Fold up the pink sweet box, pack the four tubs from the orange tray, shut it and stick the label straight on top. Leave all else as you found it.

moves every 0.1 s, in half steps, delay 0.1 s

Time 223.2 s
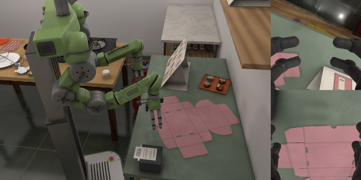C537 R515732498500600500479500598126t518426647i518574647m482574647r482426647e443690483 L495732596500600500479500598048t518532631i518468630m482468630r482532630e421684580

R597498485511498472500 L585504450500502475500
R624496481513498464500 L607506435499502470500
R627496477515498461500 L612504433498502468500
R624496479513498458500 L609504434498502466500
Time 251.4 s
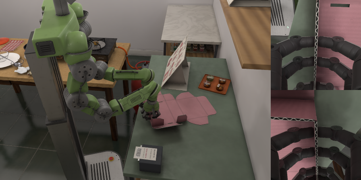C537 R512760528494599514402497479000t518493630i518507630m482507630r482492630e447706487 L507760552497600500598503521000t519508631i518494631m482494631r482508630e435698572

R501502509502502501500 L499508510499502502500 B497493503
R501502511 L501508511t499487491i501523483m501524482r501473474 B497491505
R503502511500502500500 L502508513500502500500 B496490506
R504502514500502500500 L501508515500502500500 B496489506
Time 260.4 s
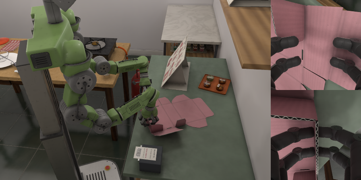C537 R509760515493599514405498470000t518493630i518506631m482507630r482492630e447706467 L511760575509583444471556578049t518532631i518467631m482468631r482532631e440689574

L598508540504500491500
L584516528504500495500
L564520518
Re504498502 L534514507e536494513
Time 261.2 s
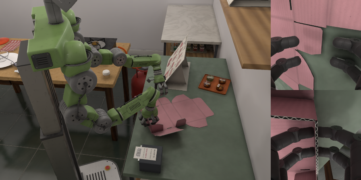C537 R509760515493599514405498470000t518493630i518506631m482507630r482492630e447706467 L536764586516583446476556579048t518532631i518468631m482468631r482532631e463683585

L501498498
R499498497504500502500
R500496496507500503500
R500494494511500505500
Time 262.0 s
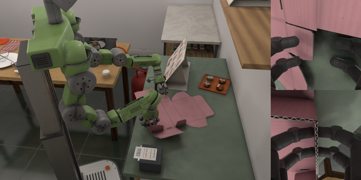C537 R509759514490597524405498470000t518493630i518506631m482507630r482492630e446706465 L537764586516583447476556579048t518532631i518468631m482468631r482532631e463683585

L507498468
L510498454
L512498451
R497500501498500499500 L513488453
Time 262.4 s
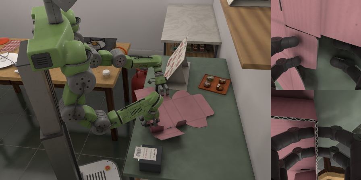C537 R510758513489595528405498469000t518493630i518506631m482507630r482492630e446706465 L538764580516583447476556579048t518532631i518468631m482468631r482532631e463684582

R497502503493500497500 L510470461502500501500
R496504505488500497500 L508458464504500500500
R496506505488500497500 L508458460504500500500
R496506505488500497500 L512466455506500502500
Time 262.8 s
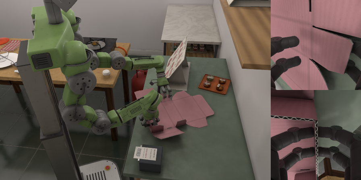C537 R509759514490597523405498470000t518493630i518506631m482507630r482492630e446706465 L541759572516584449475554581049t518532631i518468631m482468631r482532631e462684577

R496506505486500497500 L513478447507500503500
R498506506491500496500 L517490444507500503500
L514504445507500503500
R498500499 L514514450507500503500
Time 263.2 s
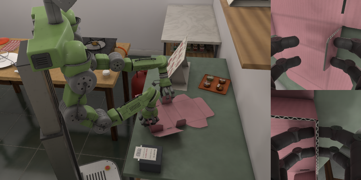C537 R509760515493599515404498471000t518493630i518507631m482507630r482492630e447706467 L544754561515587453474549583049t518533631i518468631m482468631r482532631e462683570

L513524453508500501500t501498499
R498500499499498502500 L510532461506500500500
L506536470
L498516488506500500500t500501500
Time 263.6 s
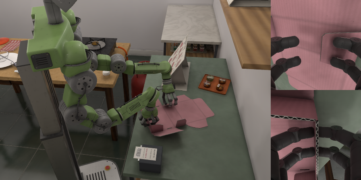C537 R509760515493599514404498471000t518493630i518506631m482507630r482492630e447706467 L547759551513590458474544586048t519531630i518468631m482468631r482532631e466683565

L484480513516500504500
L473464534523500507500
L472470547525500508500
L474482552527500509500
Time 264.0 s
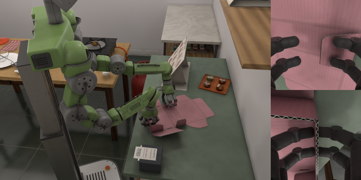C537 R509760515493599514405497470000t518493630i518506631m482507630r482492630e447706467 L545758553510594467472534590048t519532630i518468631m482468631r482532631e464683563

L479486550528500510500
L482488543532500511500
L487486538534500512500
L490488528527500509500
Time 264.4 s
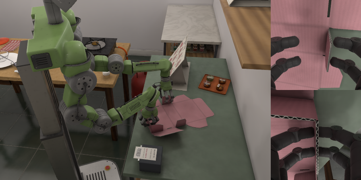C537 R509760515493599514405497470000t518493630i518506631m482507630r482492630e447706467 L541755564504599488471513595048t519532630i518468631m482468631r482532631e462681562

L495494513514500503500
hold
hold
hold
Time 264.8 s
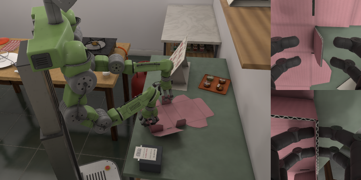C537 R509760515493599514405497470000t518493630i518506631m482507630r482492630e447706467 L539754568500600500470500596048t519532630i518468631m482468631r482532631e463680561

Lt500504505i500495505m500495505r500505505
Lt500513513i500482514m500482514r500518514
Lt499529516i500468515m500468515r500532515
Lt499532511i500465510m500465510r500535510
Lt500524504i500477503m500477503r500523503
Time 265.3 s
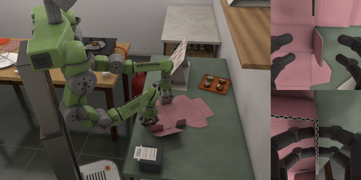C537 R509760515493599514405497470000t518493630i518506631m482507630r482492630e447706467 L539754568500600500471500596081t519547643i518450644m482450644r482550644e463680561

Lt500514500i500489500m500489500r500511500
Lt500507499
hold
Lt500496500i500499499m500499499r500500499
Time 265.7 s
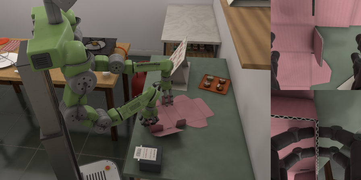C537 R509760515493599514405497470000t518493630i518506631m482507630r482492630e447706467 L539754568500600500470500596126t518574647i518425647m482426647r482574647e463680561

Lt500493501i500505501m500505501r500493502
Lt500490503i500512504m500517505r500483505
Lt500489503i500513504m500517505r500483505
Lt500490502i500511503m500517504r500483504
Li500507501m500517503r500483503
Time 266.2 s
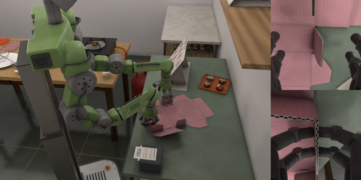C537 R509760515493599514405497470000t518493630i518506631m482507630r482492630e447706467 L539754568500600500470500596113t518563649i518435650m482438650r482561650e463680561

Lt500495500i500505500m500517502r500483502
Lt500494500i500505500m500517501r500483501
Lt500494500i500505500m500517500r500483500
Lt500493499i500505500m500517499r500483499
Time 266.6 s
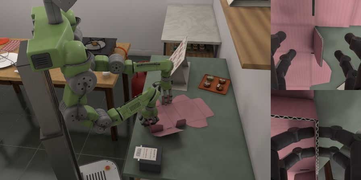C537 R509760515493599514405497470000t518493630i518506631m482507630r482492630e447706467 L539754568500600500470500596095t518555650i518443651m482458653r482541653e463680561

Lt500492498i500505499m500517498r500483498
Lt500491498i500505499m500516497r500484497
Lt500490497i500505499m500516496r500484496
Li500506499m500516495r500484495
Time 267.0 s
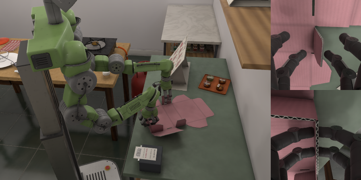C537 R509760515493599514405497470000t518493630i518506631m482507630r482492630e447706467 L539754568500600500470500596079t518544649i518450650m482478651r482521652e463680561

Li500506499m500515495r500485495
Li500506499m500513495r500489495
Li500505498m500511494r500490495
Li500505498m500514493r500487494
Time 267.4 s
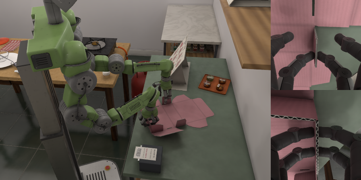C537 R509760515493599514405497470000t518493630i518506631m482507630r482492630e447706467 L539754568500600500470500596064t518537646i518457648m482492647r482507647e463680561

L498496499i500504498
L484490496
L470482490i500501500
L460482488
L456486491
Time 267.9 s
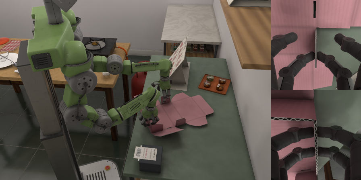C537 R509760515493599514405497470000t518492630i518506631m482507630r482493630e447706467 L537752567500600500470500596059t518537646i518462646m482493646r482507647e460681560

L454492490
L454496490499502502500
L455502488
Rt500514491i500478485m500475481 L456508486
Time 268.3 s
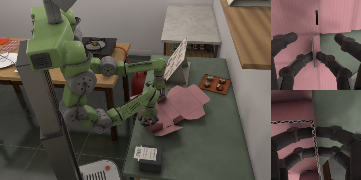C537 R508760514493599514405497468000t518492630i518506631m482509631r482494630e447706467 L528750566501600500471500596059t518537646i518462647m482493646r482507647e450683559

L457512484
Re504498502 L459518485e464522494
L460524488
L461532488
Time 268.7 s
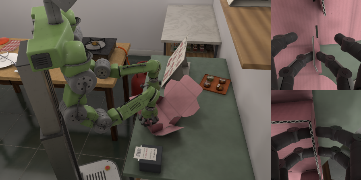C537 R509760514492599513405497468000t518492630i518506631m482509631r482494630e447705467 L519752563501600500471500596059t518537646i518462647m482493646r482507647e442687557

L468540489
L473544491
L483534495
hold
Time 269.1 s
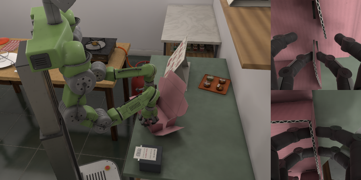C537 R509760515493599513405497468000t518492630i518506631m482509631r482494630e447705467 L513758561501600500471500596059t518537646i518462647m482493646r482507647e435690556

hold
hold
Lt500484500i500511500
Lt500485502i500512500
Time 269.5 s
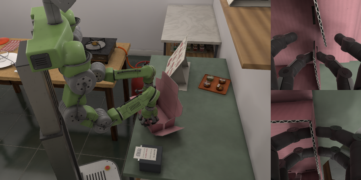C537 R509760515493599513405497469000t518492630i518506631m482509631r482494630e447705467 L512759560501600500471500596059t518537646i518462647m482493646r482507647e435691556

Lt500485501i500515497
Lt500484499i500515496
Lt500482497i500515496
Rt500514490i500478484m500475480r500523478 Li500514495
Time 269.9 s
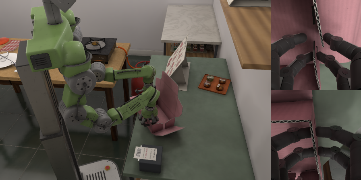C537 R509760515493599513405497469000t518492630i518506631m482509631r482494630e447705467 L512759560501600500471500596019t518515647i518480644m482493646r482507647e435691556

Li500514494
Li500513494
hold
Lt500496499i500512494
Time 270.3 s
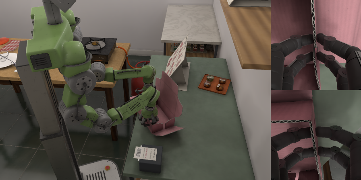C537 R509760515493599513405497469000t518492630i518506631m482509631r482494630e447705467 L512759560501600500471500596000t518507646i518492640m482493646r482507647e435691556

Lt500493498i500513493
Lt500491496
Rt500511493i500483489m500480486r500518485 Lt500488494
R500496500t500504498i500493497m500492496r500507496 Lt500486493
R500494500t500499500i500500501m500500501r500499500 Lt500485492
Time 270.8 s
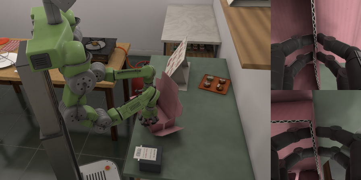C537 R509760515493599513405497469000t518492630i518506631m482509631r482494630e447705467 L512759560501600500471500596000t518506646i518493640m482493646r482507647e435691556

Rt500499500i500501500m500501500
Rt500498500i500502500m500502500r500498500
Rt500498499i500503499m500502499r500498499
Rt500494500i500508499m500505499r500494500
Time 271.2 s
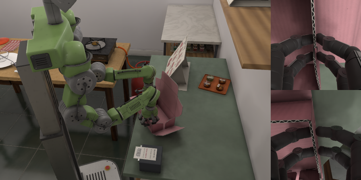C537 R509759515493599514405497470002t518489631i518507632m482511632r482492630e447705467 L512759560501600500471500596000t518505645i518492640m482493646r482507647e435691556

Rt500490499i500513499m500510499r500488500
Rt500486501i500517500m500515500r500484501
Rt500484502i500518500m500517500r500482501
R500492500t500489500i500513500r500486500
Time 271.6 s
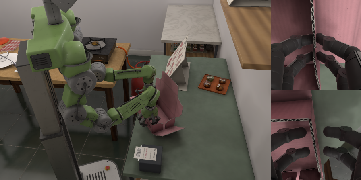C537 R509759515493599514405497470029t518477631i518522631m482522631r482479631e447705467 L512759561500600500471500596000t518505645i518491640m482493646r482507647e435691556

R500456496
R500422489501506503500t500498499
R514414476500532515500
R529422460499560530500
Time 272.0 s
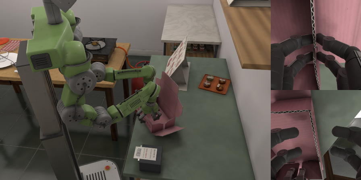C537 R509748513492599515403496475047t518468631i518531631m482531631r482468630e448702467 L512759561500600500471500596000t518505645i518491640m482493646r482507647e435691556

R538428451499576539500
R542432446501580539500
R550454436502580538500
R560476427505582535500
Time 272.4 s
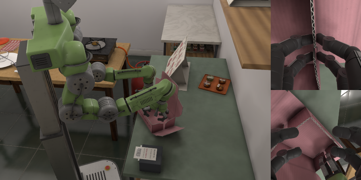C537 R518733502476594525409469529048t518468631i518532631m482532631r482468630e458687467 L512759561500600500471500596000t519505645i518491640m482493646r482507647e435691556

R567488422509582532500
R567494422511580531500
R564510418512568529500
R560530419515548526500
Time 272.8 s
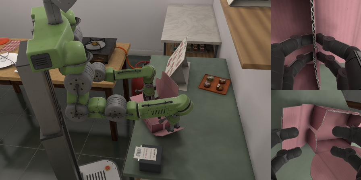C537 R532731486475585547452447570048t518468631i518532631m482532631r482468630e469679460 L512759560500600500471500596000t519505645i518491640m482493646r482507647e435691556

R551554428520526519500
R544572436525510513500
R526580459525502508500
R506582490524500505500
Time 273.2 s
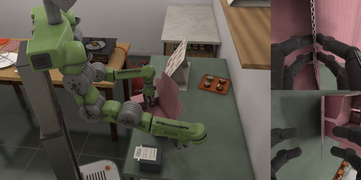C537 R543743471472570565474429565048t518468631i518532631m482532631r482468630e486679449 L512759560500600500471500596000t519505645i518491640m482493646r482507647e435691556

R494582515521500507500
R480558544516500504500
R469530569508500501500e470542531
R464508576503500499500e451542540
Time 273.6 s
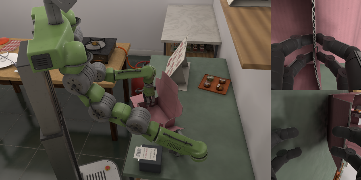C537 R542757476468558575478418554048t518468631i518532631m482532631r482468630e495685445 L512759560500600500471500596000t519505645i518491640m482493646r482507647e435691556

R466494572
R472484562
R475478555
R479474552504500502500
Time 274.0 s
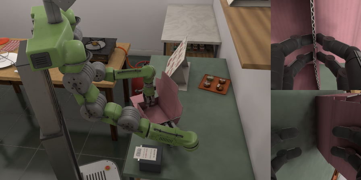C537 R535755491469558575478419554048t518468631i518532631m482532631r482468630e484691453 L512759561500600500471500596000t518505645i518491640m482493646r482507647e435690556

R477474551507498503500
R478474549509498504500i500501500
R478474547511500505500
R479478550509500504500
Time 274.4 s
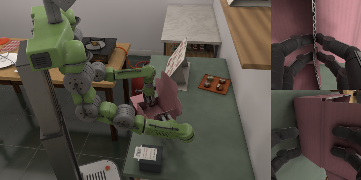C537 R531749501467554578479416550048t518468631i518532631m482532631r482468630e478691457 L512759560500600500471500596000t518505645i518492640m482493646r482507647e435690556

R479484552506500502500
R481500542494500498500
R486518529480500492500m500501500
R491526518471500486500
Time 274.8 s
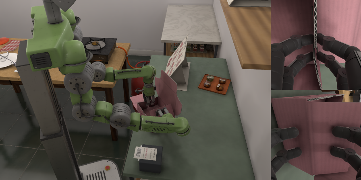C537 R527748511467555577479416551047t518468631i518531630m482531630r482468630e474692461 L512759560500600500471500596000t518505645i518492640m482493646r482507647e435690556

R493526512467500484500m500502501
R494524508465500486500
R495522507465500486500
R497522507466502484500
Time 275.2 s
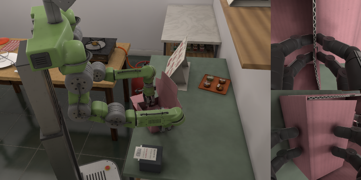C537 R526753513475575561471434569049t518468631i518533631m482533630r482468630e467694464 L512759561500600500471500596000t518505645i518491640m482493646r482507647e435690556

R497522507468504483500i500499500
R501520507477508477500
R508516506487512469500i500499501
R512514507488512465500m500499500
